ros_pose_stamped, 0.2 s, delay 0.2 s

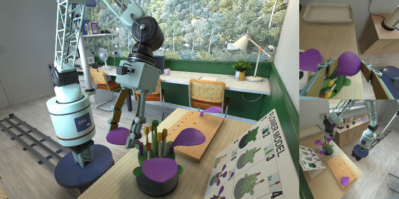R 807 -251 201, -9 -42 -90, -98 19 1, 91. Camera 1133 -546 493, -53 76 -37, 83 56 -4
pose: {position: {x: 0.8071, y: -0.2510, z: 0.2012}, orientation: {x: 0.622, y: -0.751, z: 0.138, w: 0.173}}
gripper: {position: 0.0912}

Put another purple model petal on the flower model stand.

pose: {position: {x: 0.8069, y: -0.2509, z: 0.1948}, orientation: {x: 0.622, y: -0.751, z: 0.139, w: 0.173}}
gripper: {position: 0.0819}
